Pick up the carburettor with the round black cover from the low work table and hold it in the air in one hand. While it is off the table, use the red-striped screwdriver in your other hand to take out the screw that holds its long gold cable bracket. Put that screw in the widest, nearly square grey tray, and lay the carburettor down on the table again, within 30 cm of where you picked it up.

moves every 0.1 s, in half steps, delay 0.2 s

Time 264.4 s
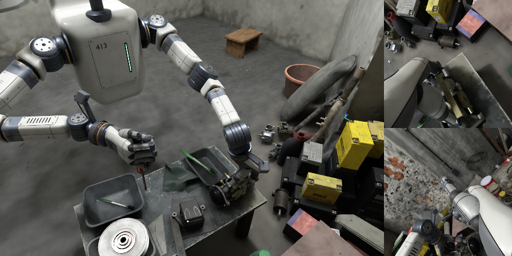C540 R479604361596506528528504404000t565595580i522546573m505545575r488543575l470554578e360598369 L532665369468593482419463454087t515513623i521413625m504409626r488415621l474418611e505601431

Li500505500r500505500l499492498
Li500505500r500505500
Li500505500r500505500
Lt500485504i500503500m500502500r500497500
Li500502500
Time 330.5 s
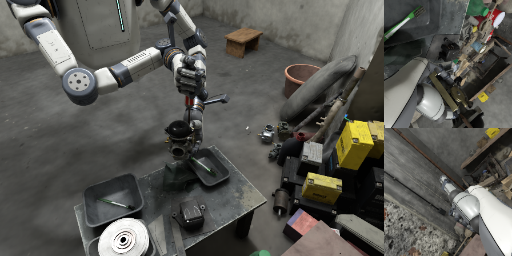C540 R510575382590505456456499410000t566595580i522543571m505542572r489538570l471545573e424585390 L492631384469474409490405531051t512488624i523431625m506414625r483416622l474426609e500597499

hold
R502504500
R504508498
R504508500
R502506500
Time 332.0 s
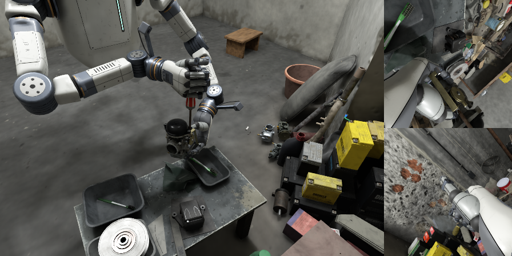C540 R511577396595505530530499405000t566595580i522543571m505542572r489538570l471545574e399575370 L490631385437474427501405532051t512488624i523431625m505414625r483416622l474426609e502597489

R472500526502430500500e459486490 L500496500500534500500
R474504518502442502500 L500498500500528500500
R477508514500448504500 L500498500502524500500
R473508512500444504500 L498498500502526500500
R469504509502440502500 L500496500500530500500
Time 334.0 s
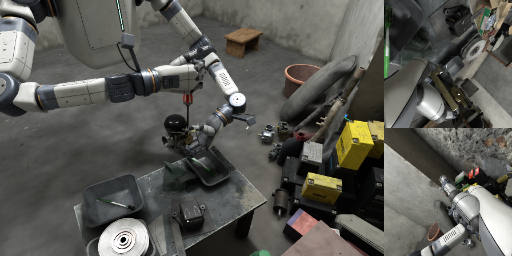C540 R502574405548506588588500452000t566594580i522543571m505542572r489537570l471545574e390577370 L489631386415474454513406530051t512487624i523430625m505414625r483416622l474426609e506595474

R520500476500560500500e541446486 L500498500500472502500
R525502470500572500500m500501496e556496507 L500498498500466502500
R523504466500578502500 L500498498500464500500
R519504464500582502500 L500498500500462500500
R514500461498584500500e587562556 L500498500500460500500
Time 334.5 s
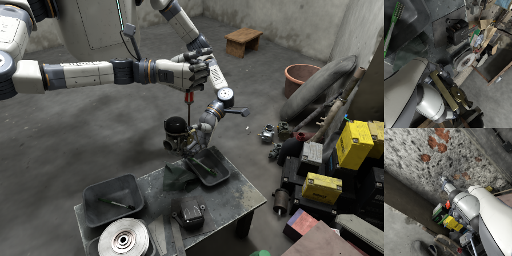C540 R509573398589504546546499411000t566594580i522542571m505541572r489537570l471545573e402563365 L490631384432473431504406533051t512487624i523430625m505414625r483416622l474426609e502597489

R510498461498582498500e579586579 L502498498500460500500
R504498460500584498500e573598603 L500498498500460502500e495496530
R496502457502582500500e571572605 L500498498500462502500
R493506471502558500500 L500496500500474500500
R495508490
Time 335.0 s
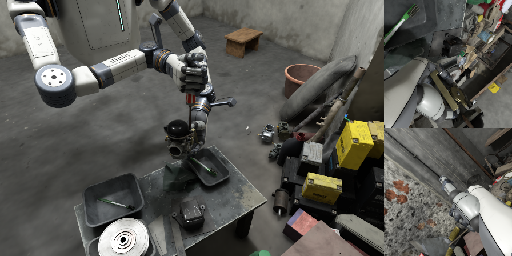C540 R512573385596504473473499404000t566594580i522542571m505541572r489537570l471545573e422582386 L491631384462474411492405531051t512487624i523430625m505414625r483416622l474426609e500597498

R498506496500506500500
hold
R502500500
Lt505472496r507507498l492501501
hold
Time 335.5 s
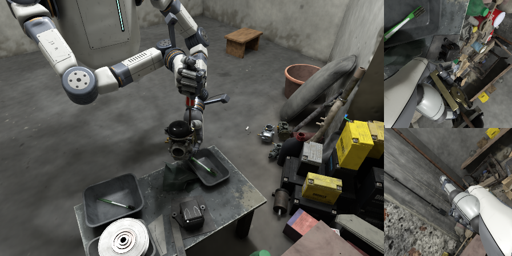C540 R511575381590505456456499410000t566594580i522542571m505541572r489537570l471545573e425583389 L492631384469474408489405530051t512487624i523430625m505414625r483416622l474426609e501595498

R500502502
R500506504
R500508502
R500506500
R500506500
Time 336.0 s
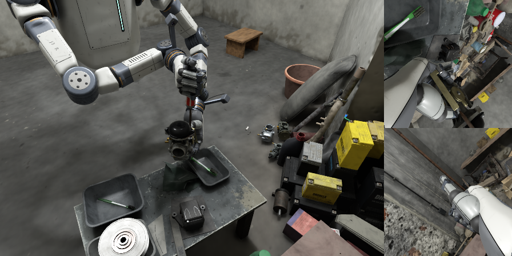C540 R511576382590505456456499410000t566594580i522542571m505541572r489537570l471545573e425584390 L492631384469474408490405530051t513487625i523430625m505414625r483416621l474426609e501595498

R500508502500498500500
R503508514502472500500e466512481 L500498500500512502500
R505504529502440500500e428512455 L500496498500530502500t503473495l493501500
R501502538500424500500e410496434 L498494498498538500500
R496500544500418500500e408474428 L500494498498540500500
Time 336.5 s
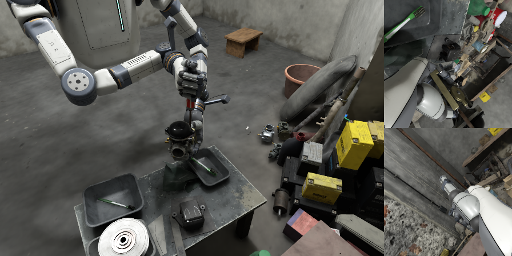C540 R512577384595505469469499405000t566594580i522542571m505541572r489537570l471545574e418586386 L491631384463474411492405530051t513487625i523430625m505413625r483416621l474426610e500597497

R488502543502416500500e408456430 L500496498500540500500
R482500541502416500500e416438434 L500494498500540500500
R477502538502418500500e429432443 L498496500500538502500
R471500534502420500500e447440461 L498496500500536502500
R470502525502428502500e455472482 L498496500500534500500
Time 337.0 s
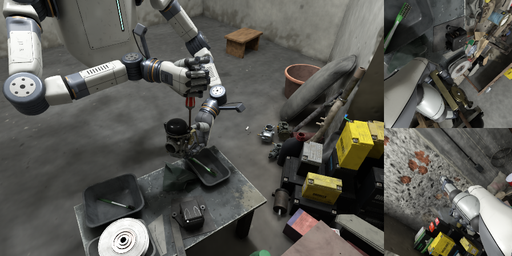C540 R511577397594505535535499406000t566594580i522542571m505541572r489537570l471545574e399577371 L490631384435474428502405532051t512487625i523430625m505413625r483416621l474426609e503597489

R472502520502440502500 L500496500500528500500
R476506516502448504500e481570536 L500498500502524500500
R475508510501448506500e500568540 L500498500502526500500
R469508507502444504500e522540528 L500498498500528502500
R465504507504438502500 L502496498500530502500
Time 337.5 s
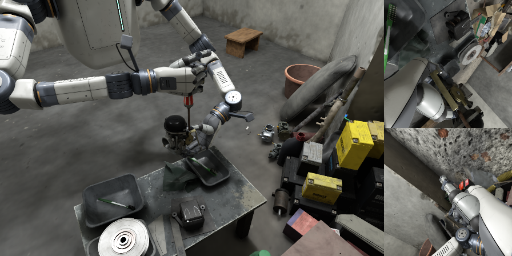C540 R502576405552506585585499448000t566594580i522542571m505541572r489537570l471545574e390580372 L489631386416474452512405530051t512487625i523430625m505413625r483416621l474426609e507594474

R462502503504430502500 L502496500500534500500
R460502498502426502500 L502496500502536500500
R470494497502450502500 L500494500502524502500
R486488499502480504500
R496486502i500501496
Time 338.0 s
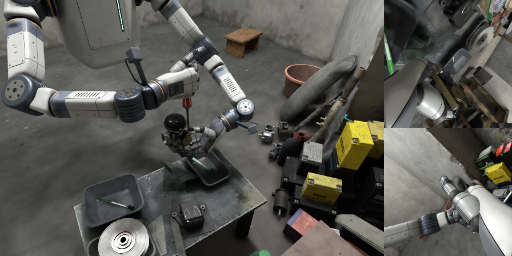C540 R491577407494506600600498506000t567594580i522542571m505541572r489538570l471546574e405578373 L489631387406474479521406525051t512487625i523430625m505413625r483415621l474425609e507588453

R502482502502502504500
R514486501502528504500 L504502502502486500500
R530494503502558504500e428516492 L504504500502472500500
R536498501500572502500e420514493 L504502502502466500500
R534496499500570500500e435496488 L504500502502464500500
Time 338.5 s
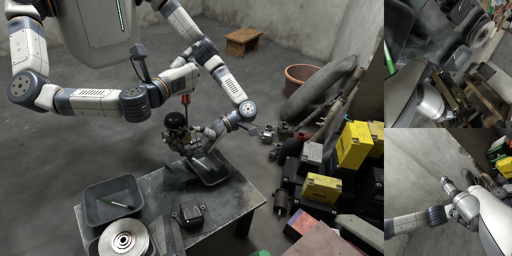C540 R492574407503505600600499497000t567594580i522542571m504541572r489537570l471545574e399580372 L489630386407473475520406527051t512487625i523430625m505413625r483416621l474426609e507591461

R533496495502566500500e454472478 L502500500502466502500
R525496492502556500500 L500500500502474502500
R519492492502546498500 L500500500502480502500
R515492491500540498500e520404460 L500500502502482502500t503473495r507508499l493502500
R517496485500542500500e530426475 L500500500500480500500
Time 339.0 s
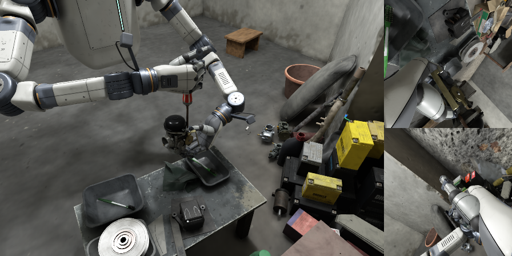C540 R502574405553505585585500447000t566594580i522542571m504541572r489537570l471545573e389575369 L489630385417474451512406531051t512487625i523430625m505413625r483416621l474426609e507595476

R522500478500556500500m501501496e541470494 L500498500500474500500
R526502474500570500500e553518513 L500500500500466500500
R525502468498580502500 L500498500500462502500
R521502464500582502500 L500498500500462502500
R514498461500582500500m500501495 L502498500500462500500
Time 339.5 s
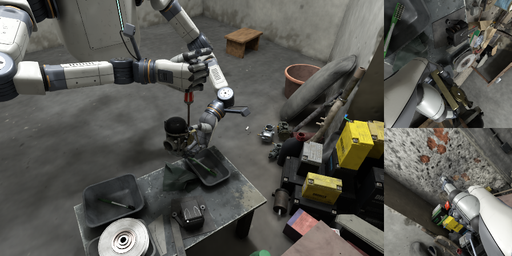C540 R509574398590504544544500410000t566594580i522542571m505541572r489537570l471545573e402566366 L490631384433474431503405532050t512487625i523430625m505413625r483416621l474426609e502597489

R510498461498582498500e583576580 L500498500500460500500
R504496460498582498500e573590605 L498498498500460500500
R496502459502580498500e569566605 L500498498500462500500e515486515
R492506473502554498500 L502496500498476502500
R497508490500522500500
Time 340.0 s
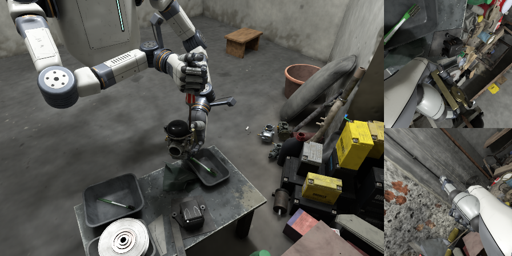C540 R512573386598505479479498402000t566594580i522542571m505541571r489537570l471545573e419580382 L491631384460474412493405531050t512487625i523430625m505413625r483416621l474426609e499597497

R500504496500506500500r500501496 L500496498
L500496498500500500500
hold
hold
R498506500
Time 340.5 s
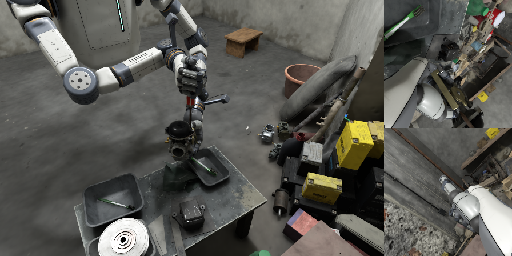C540 R511575382589505456456499410000t566594580i522542571m505541571r489537569l471545573e425584390 L492631384469474409490405531050t512487625i523430625m505413625r483416621l474426609e501596498

R498510500
R500512500
R500508504500494500500 L500500500500502500500
R503506516500466500500 L500500498500516500500
R505502531500436500500e429490435 L498496498500532500500
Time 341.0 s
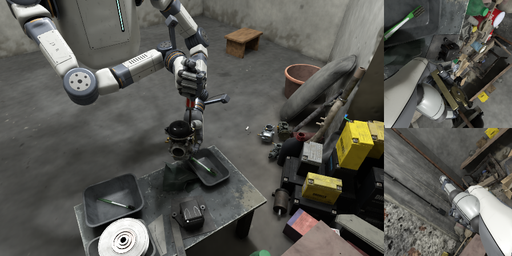C540 R511577382590505456456499410000t566594580i522542571m505541571r489537569l471545573e424585390 L492631384469474409490405530050t512487625i523430625m505413625r483416621l474426609e501596498

R503500538500422500500e415474422 L498494500500538502500
R496500542502418500500e408462424 L500494500500540502500
R488502541502416502500e408454431 L500494500498540502500
R484500539500416500500e415448442 L500494500498540500500
R479500534500418500500e430442454 L498496500500538500500
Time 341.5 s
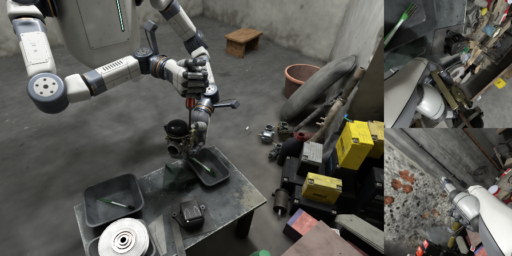C540 R512577391600505508508499400000t566594580i522542571m505541571r489537569l471545573e408581376 L491631384446474420498405532050t512487624i523430625m505413625r483416621l474426609e501597494

R473500532502420500500e447448467 L498496500502538500500
R472502524502430502500e459488490 L498496500502534500500
R474504518500440504500e470546521 L500498500500528502500
R477506514500446504500e486576541 L498498500500524502500
R473510510502444504500e509562539 L500500502500526500500
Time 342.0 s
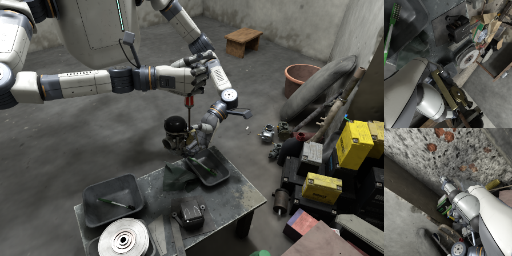C540 R505576403569504572572499431000t566594580i522542571m505541571r489537569l471545573e391569366 L490631385421474444509405531050t512487624i523430625m505413625r483416621l474426609e506596481

R467504509502438502500i500501496 L500496500500530500500
R465502507502434502500 L500494498500532502500
R462502503502426502500 L500494500500536500500
R464498499502432502500 L502494500500532500500
R478490498500462502500 L502492500500518502500
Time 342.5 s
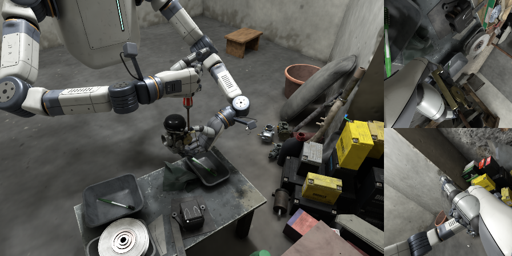C540 R495577407514505599599500486000t567594580i522542571m505541571r489537569l471546574e400580373 L488631387408473470519406527050t512487624i523430625m505413625r483415621l474426609e507590460

R492486499
R500484500
R508484501502514502500 L504502502502494498500
R524490502500544502500l500499499 L502504502502480498500
R534498503500566502500e422516491 L502502500502468500500
